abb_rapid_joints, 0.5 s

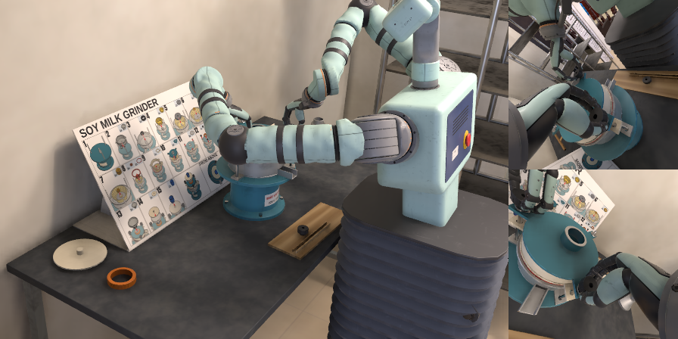R joints 124 42 -105 126 100 -95 161, 429 -55 265, 0 0 -100, 94 -33 0, 24, tips 12 20 104, 20 57 105, 6 57 105. L joints 78 44 -51 77 147 -109 -36, 518 103 265, 0 -1 -100, 49 87 -1, 23, tips 14 -20 104, 20 -55 105, 6 -56 105. Torso joints 216. Base. Camera -315 1410 978, 45 -76 -46, -85 -53 5
T_ROB_R: MoveAbsJ [124.0,41.9,-104.7,126.3,99.9,-95.1,160.8], vmax, fine, tool0;
T_ROB_R: g_MoveTo 23.8;
T_ROB_R: Set_thumb [12.0,20.5,104.4];
T_ROB_R: Set_index [19.7,56.6,105.1];
T_ROB_R: Set_middle [5.6,57.2,104.8];
T_ROB_L: MoveAbsJ [78.1,44.2,-50.6,76.7,147.5,-109.2,-36.4], vmax, fine, tool0;
T_ROB_L: g_MoveTo 23.1;
T_ROB_L: Set_thumb [13.5,-20.0,104.4];
T_ROB_L: Set_index [19.7,-55.0,104.9];
T_ROB_L: Set_middle [5.6,-56.2,105.3];
Set_torso [216.3];
Set_base [0.0,0.0,0.0];

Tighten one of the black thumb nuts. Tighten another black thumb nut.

T_ROB_R: MoveAbsJ [125.3,40.3,-105.6,124.8,103.0,-96.1,163.9], vmax, fine, tool0;
T_ROB_R: g_MoveTo 27.6;
T_ROB_R: Set_thumb [11.7,17.8,104.5];
T_ROB_R: Set_index [20.0,58.7,105.1];
T_ROB_R: Set_middle [5.7,59.4,104.8];
T_ROB_L: MoveAbsJ [79.3,43.0,-51.4,75.1,149.2,-112.2,-37.9], vmax, fine, tool0;
T_ROB_L: g_MoveTo 26.7;
T_ROB_L: Set_thumb [13.4,-17.4,104.7];
T_ROB_L: Set_index [19.8,-57.0,105.2];
T_ROB_L: Set_middle [5.5,-58.5,105.5];
Set_base [0.1,0.1,0.0];
